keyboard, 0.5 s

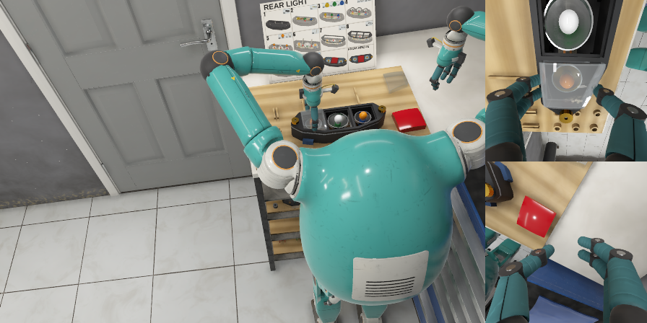R 512 1055 1072, 0 100 0, 77 0 64, 36, tips 0 -27 145, 12 26 147, -12 26 147. L 98 1130 1035, 1 100 1, 4 1 -100, 73, tips 0 48 146, 12 -42 147, -12 -42 146. Base. Camera 2099, -10 79 61, 99 12 0

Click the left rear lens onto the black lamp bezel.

L> r3 x15 thumb 0 -2 -1 index 0 2 -1
